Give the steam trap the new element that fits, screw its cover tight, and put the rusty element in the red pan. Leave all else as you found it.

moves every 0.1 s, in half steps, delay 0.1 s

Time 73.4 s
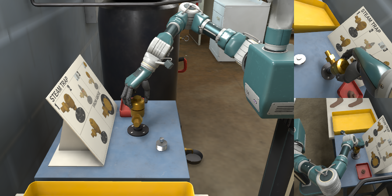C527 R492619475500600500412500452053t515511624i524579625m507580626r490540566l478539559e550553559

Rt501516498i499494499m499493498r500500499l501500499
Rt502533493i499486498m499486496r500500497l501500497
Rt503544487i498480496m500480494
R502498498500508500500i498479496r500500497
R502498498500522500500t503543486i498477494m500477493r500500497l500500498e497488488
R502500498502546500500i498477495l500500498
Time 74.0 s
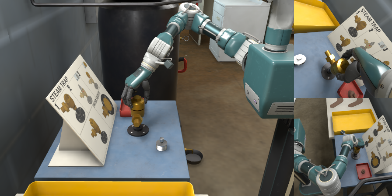C527 R492620475500600500411500454049t515514624i524578625m506579625r490540563l479539557e550553559

R502500498502574500500r500500497l500501498
R502500498502598500500
R502500498502608502500r500501497l500501498e452468414
R502500498502612502500
R502500500502614500500e455478399
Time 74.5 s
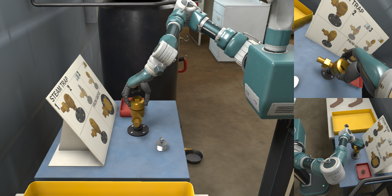C527 R492620475500600500401500516048t514514624i525577625m507579625r490540559l479540554e543547546

R502500500500616500500t505543486r499501498l500501498
R502498500502614500500
R504498498502614500500
R504498498502612500500t505543486r500502499e472518428
R504498498500612502500
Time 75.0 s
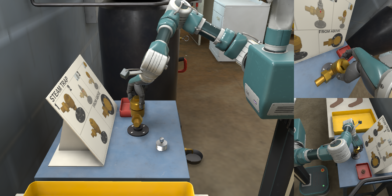C527 R492620475500600500459500591048t515514624i525577625m507579625r490541556l478542551e533545524

R504498498500612502500
R504498498500614500500
R504500496502614500500
R504498496502612500500e487530487
R504498496500612500500
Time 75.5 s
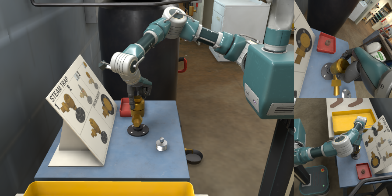C527 R492620476500600500553500585048t515515624i525577625m507579625r490543556l478542551e528552514

R502498496500612500500
R502500496500614500500
R502500496500614500500e506510548
R502500496500614502500
R502500496500612502500
